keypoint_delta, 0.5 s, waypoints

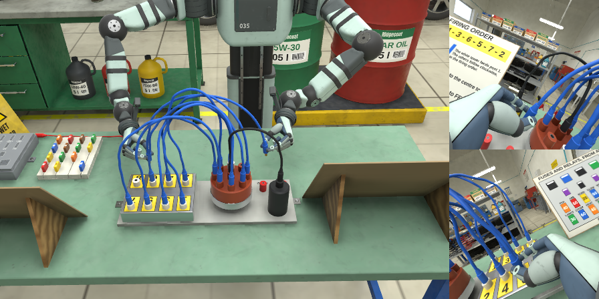R -245 742 905, 82 28 -50, -53 4 -85, 2, tips 14 29 104, 16 50 105, 6 38 52, -8 36 47. L 101 695 875, -78 28 -56, -58 2 82, 2, tips 12 -29 104, 13 -51 105, 6 -38 53, -8 -36 47. Base. Camera 856, -1 63 78, 100 2 0

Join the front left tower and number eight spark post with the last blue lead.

R476513471474486452473487465t503520492i501480490m500500501r500500500 L423507492521490465521491476t504479491i504521491m500501501r500500500 B500500500
